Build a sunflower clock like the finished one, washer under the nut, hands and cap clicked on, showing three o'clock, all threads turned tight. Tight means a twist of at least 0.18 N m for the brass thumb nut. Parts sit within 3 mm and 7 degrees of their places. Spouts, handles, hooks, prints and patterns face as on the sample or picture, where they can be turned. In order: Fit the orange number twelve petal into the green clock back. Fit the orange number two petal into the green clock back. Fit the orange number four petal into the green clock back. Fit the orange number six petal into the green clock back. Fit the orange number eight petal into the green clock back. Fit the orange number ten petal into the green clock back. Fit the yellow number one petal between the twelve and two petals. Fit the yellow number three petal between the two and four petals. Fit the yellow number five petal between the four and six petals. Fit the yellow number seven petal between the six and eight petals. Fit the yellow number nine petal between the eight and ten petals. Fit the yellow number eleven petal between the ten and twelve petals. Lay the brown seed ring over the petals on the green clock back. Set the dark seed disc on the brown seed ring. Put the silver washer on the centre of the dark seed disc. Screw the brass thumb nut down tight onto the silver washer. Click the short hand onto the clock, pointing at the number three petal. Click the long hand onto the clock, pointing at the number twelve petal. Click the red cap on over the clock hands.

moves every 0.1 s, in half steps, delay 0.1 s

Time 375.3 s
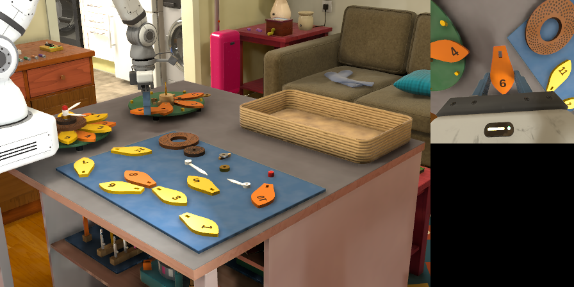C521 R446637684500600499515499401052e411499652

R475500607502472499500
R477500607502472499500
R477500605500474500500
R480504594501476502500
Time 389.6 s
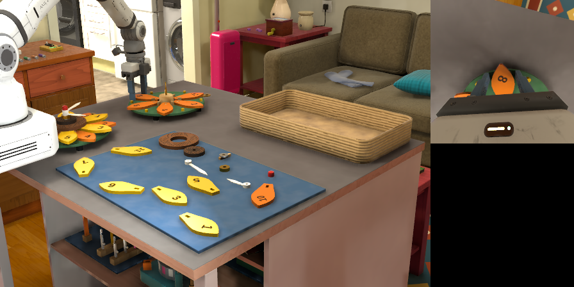C521 R431647753500600500549500587062e401530688

hold
R500500500
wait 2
R499490498
R501480498
R505468488500502500500
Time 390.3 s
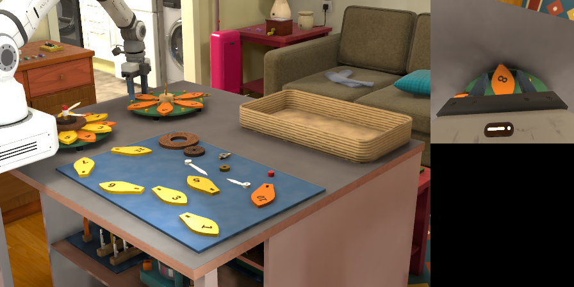C521 R431647753500600500549500587063e401529688

R512460476500504500500
R522462454500508500500
R533470434500514500500
R540482417500518500500
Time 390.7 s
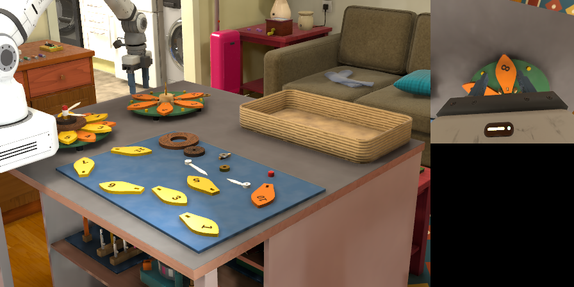C521 R433639748500600500552500585063e401522683

R546492407500518500503
R546498401498518501500
R548500400498520501500
R548500400500520500500
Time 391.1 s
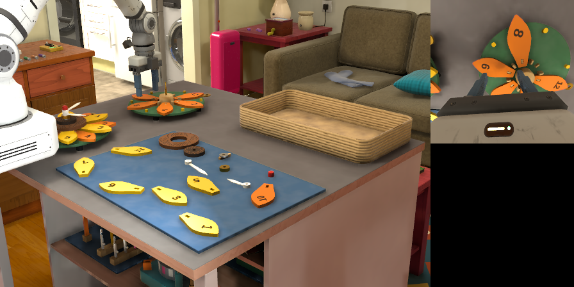C521 R443637728500600500563500577066e407513673

R548500400500520500500
R548498400500520500500
R548500400498518501500
R548500400498518499500
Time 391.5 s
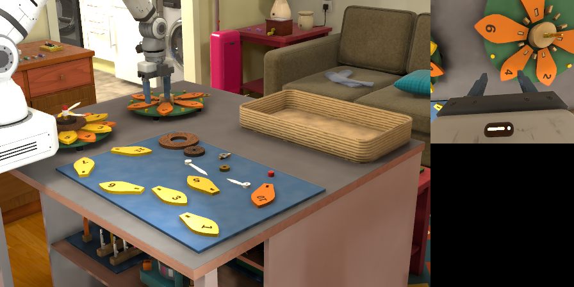C521 R453637707500600501574500567066e413508662

R548500400499520498500
R548498400500520500500
R548500400498520501500
R548500400498520501500
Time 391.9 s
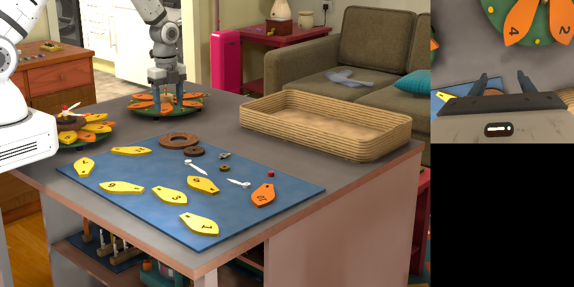C521 R463637686500600501583500556066e419505651

R546500401500520500500
R548498400499520498500
R548500400498518499500
R548500400498518501500
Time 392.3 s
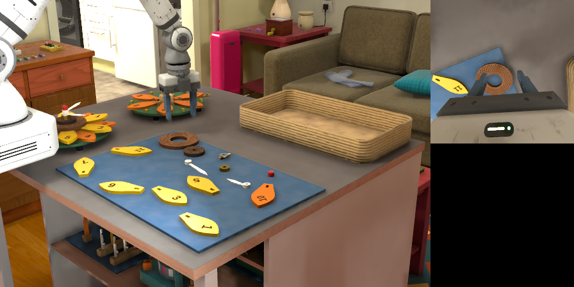C521 R474637664500600501591500542066e426503639

R548500400500520500500
R547498398500520500500
R546498401499520498500
R548500400498520499500
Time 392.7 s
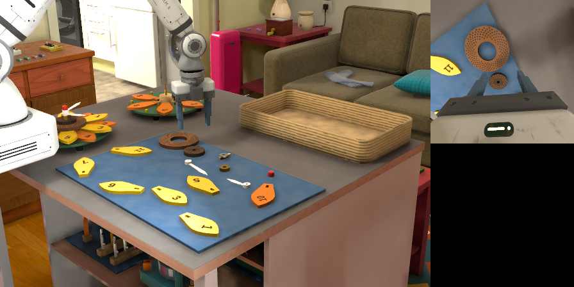C521 R484637643499600501596500529066e431504627

R548500400498520501500
R548500400500520500500
R548500400499520498500
R546500401498520501500
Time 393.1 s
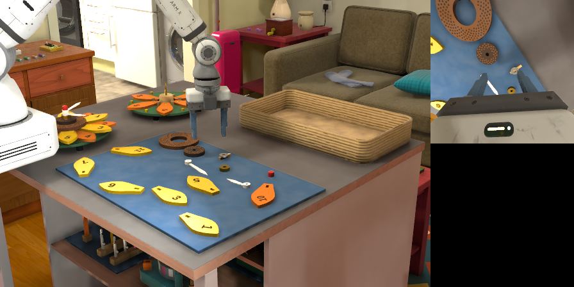C521 R495637622500600501599500514066e436507615

R546500401498520501500
R548500400500518500500
R546500401499518498500
R548500400499520498500
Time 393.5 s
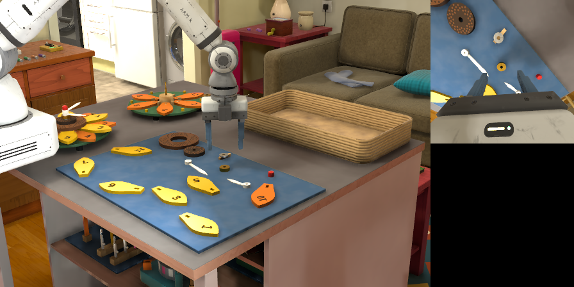C521 R505637600499600500600501500066e441512603

R546500401500520500500
R546500401498520501500
R544500403498520499500
R541506413499518498500
